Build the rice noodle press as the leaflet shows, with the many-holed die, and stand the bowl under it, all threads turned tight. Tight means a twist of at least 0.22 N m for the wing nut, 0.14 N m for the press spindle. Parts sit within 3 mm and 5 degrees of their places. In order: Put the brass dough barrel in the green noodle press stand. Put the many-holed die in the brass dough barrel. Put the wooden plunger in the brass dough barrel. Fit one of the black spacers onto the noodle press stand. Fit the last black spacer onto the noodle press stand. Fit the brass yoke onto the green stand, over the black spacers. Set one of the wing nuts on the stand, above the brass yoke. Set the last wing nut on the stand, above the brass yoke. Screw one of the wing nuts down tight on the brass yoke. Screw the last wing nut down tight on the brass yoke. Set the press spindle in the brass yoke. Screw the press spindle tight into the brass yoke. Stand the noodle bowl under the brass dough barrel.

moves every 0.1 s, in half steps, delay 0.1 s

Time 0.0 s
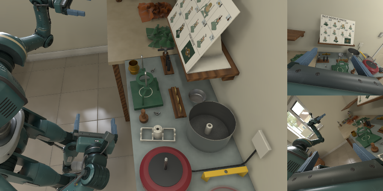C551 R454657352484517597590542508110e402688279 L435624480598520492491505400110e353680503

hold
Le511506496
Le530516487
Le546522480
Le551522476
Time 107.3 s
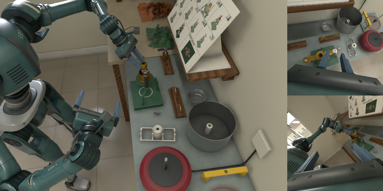C551 R460640362504517599590542489110e396671299 L489670428554583484470501405037e434634507

L463578457500456496500e532536437
L485590444497460490500e533550422
L510592438492466486500
L528592441492472486500
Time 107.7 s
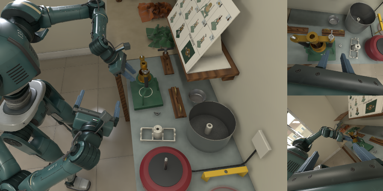C551 R460640362504517599590542489110e396671299 L483686419559580499499500400037e440643492

L538592447492478486500
L545594455496484489500
L547598462498488492500
L547602474501490495500
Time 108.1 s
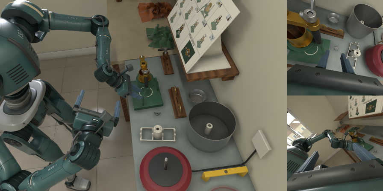C551 R460640362504517599590542489110e396671299 L491705408566575506514495401037e441655477

L542602484505492497500
L534588494507494500500
L526566501507496503500
L516536504
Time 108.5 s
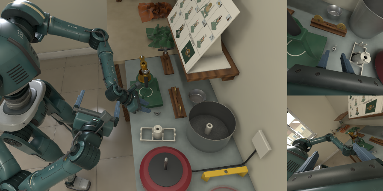C551 R460640361504517599590542489110e396671299 L499725405566574512520499402037e439662465

L507512503501500502500
L501500502
hold
L503502501
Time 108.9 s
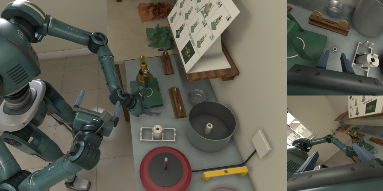C551 R460640361504517599590542489110e396671299 L500728405565574513520500402037e439663465

L513512502500498500500
L521524504500494500500
L526530505
L526530505500496500500
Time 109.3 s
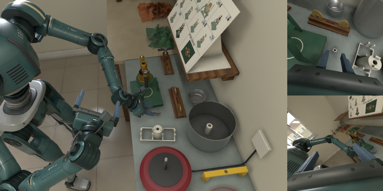C551 R460640361504517599590542489110e396671299 L503731405565574515522500403037e438664461

L525528506
L524526505
L519522505
L514516503
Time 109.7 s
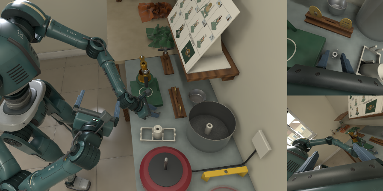C551 R460640361504517599590542489110e396671299 L508737407565574516524500403037e437666457

L507508503
hold
L500500500
hold
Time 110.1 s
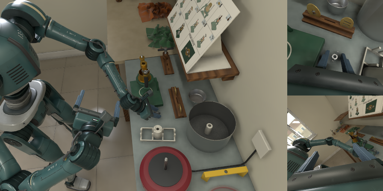C551 R460640361504517599590542489110e396671299 L510738407565574516524500403037e436666456

L500500500500500500463
hold
hold
hold
hold
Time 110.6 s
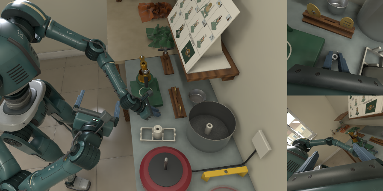C551 R460640361504517599590542489110e396671299 L510738407565574516523500403016e436666456

hold
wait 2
L498478497501500502500
L492452495503500505500
L476428491502502508500
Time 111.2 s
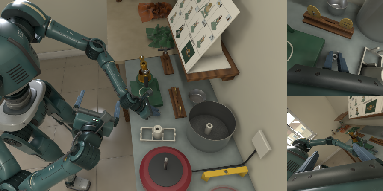C551 R460640361504517599590542489110e396671299 L509734406564575516523501403016e438664457

L459420490503504510500e523460535
L446414495504506507500
L443414506502506503500
L442414520498508501500
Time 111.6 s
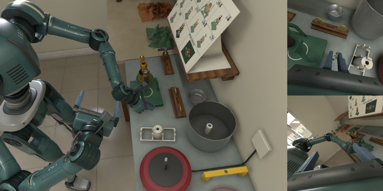C551 R460640361504517599590542490110e396671299 L499716406561578515519504402016e442656467

L447416532497508499500
L450418546498508497500
L455422553498510497500
L461424563497510495500
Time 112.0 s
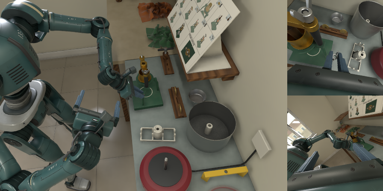C551 R460640361504517599590542490110e396671299 L488699414564577509513502401016e441649484

L465428570497510495500
L472434577498508497500
L478438581498508497500
L487442587498508497500
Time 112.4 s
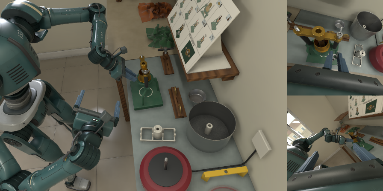C551 R460640361504517599590542490110e396671299 L482685430566575503506499400016e435642503

L491446591500508496500
L501454592502508499500
L508460588500508500500
L518472573501508502500
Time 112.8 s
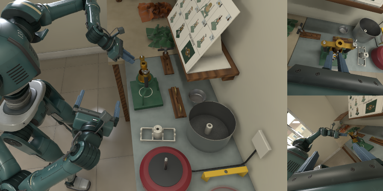C551 R460640361504517599590542490110e396671299 L482675449568574499500499400016e422635521

L522484552501506502500
L518494526
hold
hold
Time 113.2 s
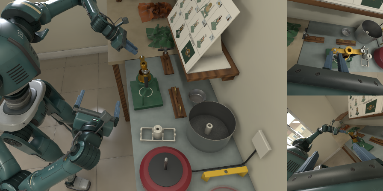C551 R460640361504517599590542489110e396671299 L486673456567574498497500400016e416633525

hold
L507502500
L516504500501500502500
L525506499
L528504500
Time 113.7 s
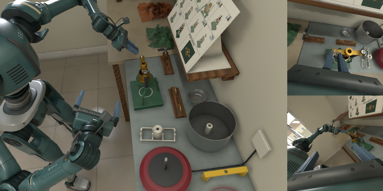C551 R460640362504517599590542489110e396671299 L488673456566575498497500400016e418633524

L525504499
L520504498
L513504499
L507504500
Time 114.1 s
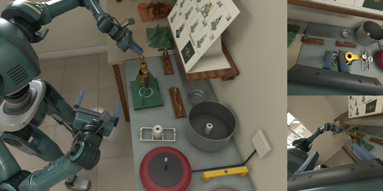C551 R460640361504517599590542489110e396671299 L493674455566575498497500400016e420634523

L503510501
L500518500
L500522500
L500522500
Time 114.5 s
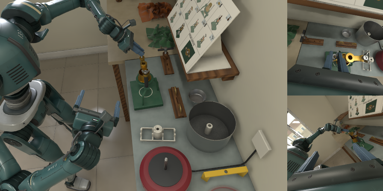C551 R460640361504517599590542489110e396671299 L493677455566575498497500400016e420635523

hold
hold
L499500498
hold
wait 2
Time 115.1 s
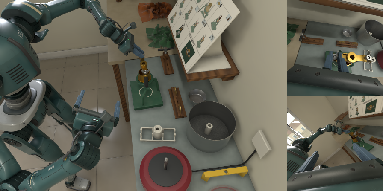C551 R460640362504517599590542489110e396671299 L493679456567575498497500400016e420636522

L499500498500500500518
hold
hold
hold
hold
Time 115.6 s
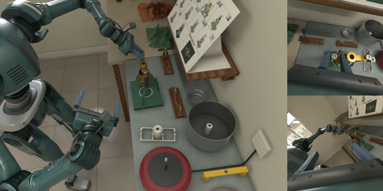C551 R460640361504517599590542489110e396671299 L493679455567575498497500400034e420636522

hold
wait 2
L491488501
L478468502
L468454501e490476511
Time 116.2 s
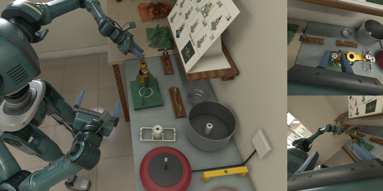C551 R460640361504517599590542489110e396671299 L491676455567575498497500400034e419635523

L468454501
L475466501
hold
hold
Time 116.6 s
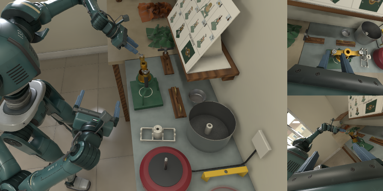C551 R460640361504517599590542490110e396671299 L486669456567574498497500400034e417631525

L500500500
hold
L497496499494494501507
L496492500482480506500
L494492501469464511500
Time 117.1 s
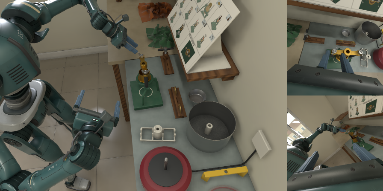C551 R460640361504517599590542489110e396671299 L486669456566575498501497400041e417631525

L494494501461450516500
L498498501456442519500
L500502500456438519500
L503504501457436518500
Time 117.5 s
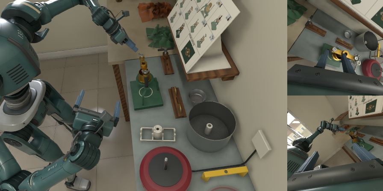C551 R460640361504517599590542489110e396671299 L485668456557582498538472412041e419632523

L505504501459434517500
L505506501462432518500
L505506501465432519500e515504486
L505506501467430519500
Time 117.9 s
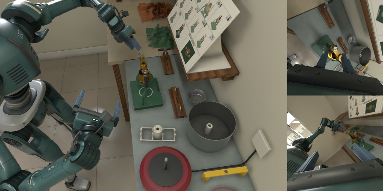C551 R460640361504517599590542489110e396671299 L486669456546589499577460450041e423634520

L505504501469430518500
L504504500471428517500
L505504501474428518500
L504504502476426519500
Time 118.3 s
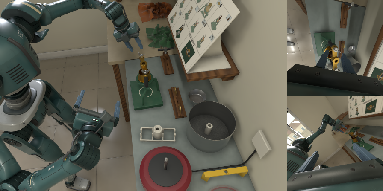C551 R460640361504517599590542489110e396671299 L487670456534594499594466504041e426635517

L504504502479426519500e516498484
L503502501482426517500
L503502501484424516500
L503500501487424517500
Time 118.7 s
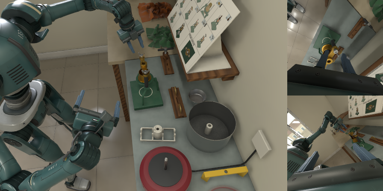C551 R460640361504517599590542489110e396671299 L488670457521598500581483556041e430635513

L504502502488424519500
L501502502490424518500
L501502502494426517500
L500500500498434515500
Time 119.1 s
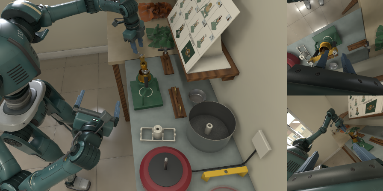C551 R460640361504517599590542489110e396671299 L488671457508600500541497591041e433636508

L500500500498448513500e508486490
L498502501500466507500e501478502
hold
L500500500
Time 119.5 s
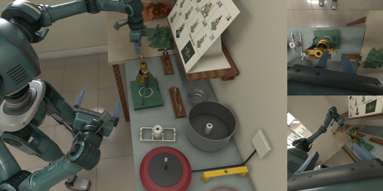C551 R460640361504517599590542489110e396671299 L488671457500600500509500600041e434634507

hold
L502500499500500500500
L500500500
L504508500
L512524500
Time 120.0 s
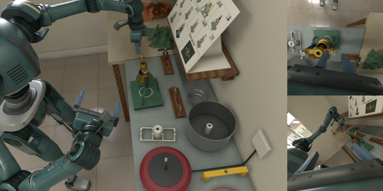C551 R460640361504517599590542489110e396671299 L488671457500600500509500600041e434634507

L515536498
L509540499
L499532503499500498500
L489518509
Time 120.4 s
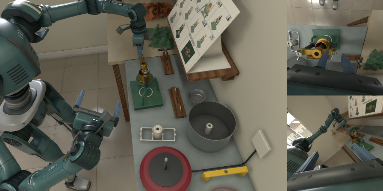C551 R460640361504517599590542489110e396671299 L490678457500600500509500600041e434637506

L484508516
L484502524
L493500532
L505500539
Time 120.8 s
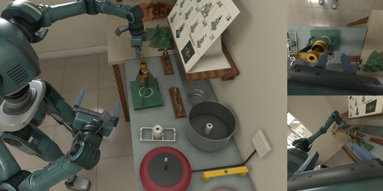C551 R460640361504517599590542489110e396671299 L487680460501600500509500600042e431638511

L521500536
L535500523
L548500506
L544502488
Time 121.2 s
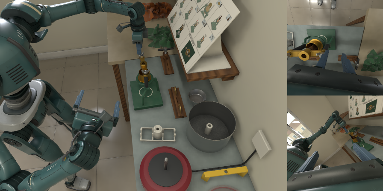C551 R460640362504517599590542489110e396671300 L492680466500600500509500600041e432637509

L531500474
L512500462
L493500460
L474500469
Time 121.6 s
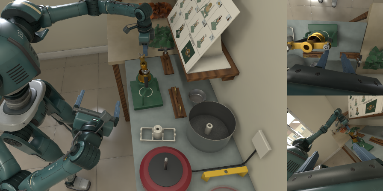C551 R460640362504517599590542489110e396671300 L497680461500600500509500600040e436637504

L460500484e486498523
L453500500
L460500515
L475502531
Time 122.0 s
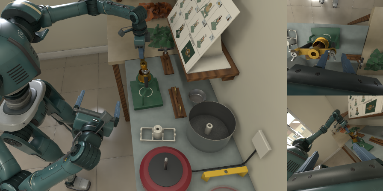C551 R460640361504517599590542489110e396671299 L489680458501600500509500600041e432637509

L496502540
L517502544501498502500
L534500529
L546500515
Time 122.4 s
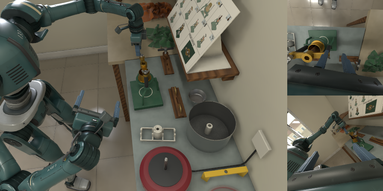C551 R460639361504517599590542490110e396671299 L489680465499600499509501600041e431637511

L545502494
L532502476
L515500463
L499500459
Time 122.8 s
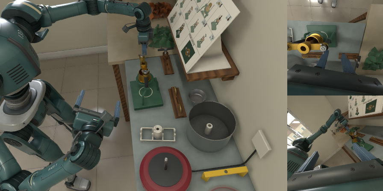C551 R460640362504517599590542489110e396671300 L497681463500600500508500600041e435637505

L492500463
hold
hold
hold
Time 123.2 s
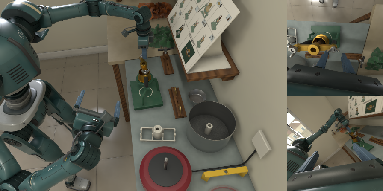C551 R460640361504517599590542489110e396671299 L496680458500600500508500600041e436637503

hold
hold
L481500500
L464500503
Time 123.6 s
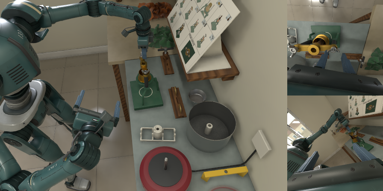C551 R461640361504517599590542489110e396671299 L495681458500600500508500600041e435637504

L458500511
L461500521
L477500532
L498500543
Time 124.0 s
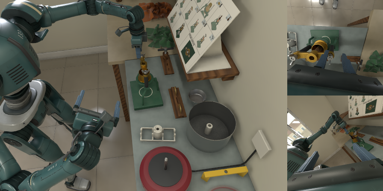C551 R460640361504517599590542490110e396671299 L487681461500600500509500600041e431638510

L521500536
L536500525
L549500508
L546502491
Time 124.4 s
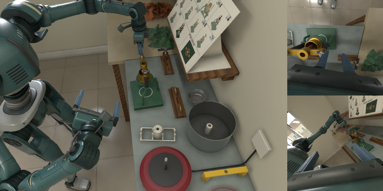C551 R460640362504517599590542489110e396671300 L493681466500600500509500600041e432638509

L531500474e520490472
L512500462
L491500461
L475500466
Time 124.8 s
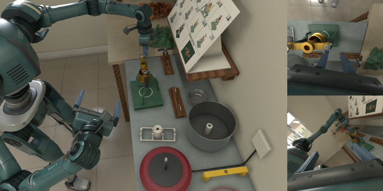C551 R460640362504517599590542489110e396671299 L497681460500600500508500600040e436637504

L460500480
L454500497
L462500518
L475502531
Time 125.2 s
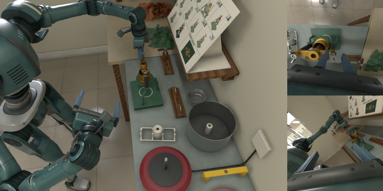C551 R460640361504517599590542489110e396671299 L489681459501600500508500600041e432638508

L496502540
L514500547
L532500534
L546500515
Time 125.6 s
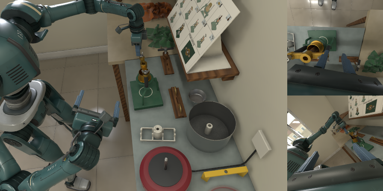C551 R460639362504517599590542489110e396671299 L490681466500600499509501600041e430638511

L549500492
L536500479
L517500466
L499500459
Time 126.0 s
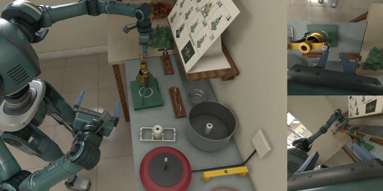C551 R460640362504517599590542489110e396671299 L497681463500600500508500600040e435637504

L481502465
L466502478
L464500494
L470500497
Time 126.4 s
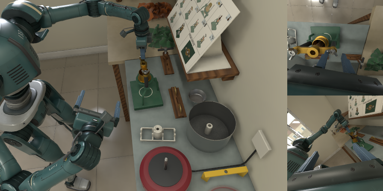C551 R460640361504517599590542489110e396671299 L492681458500600500508500600041e434638506

L491502493
L508504486
L512502488
hold
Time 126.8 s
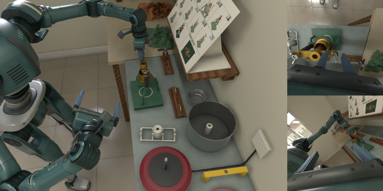C551 R460640361504517599590542489110e396671299 L492682456500600500508500600041e435639505

hold
L500500500
L502500499500500500460
hold
L500500500
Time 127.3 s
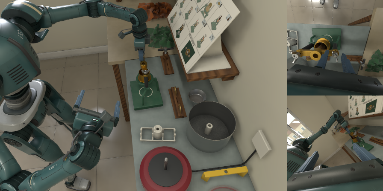C551 R460640361504517599590542489110e396671299 L492682456500600500508500600031e435639504

hold
hold
hold
hold
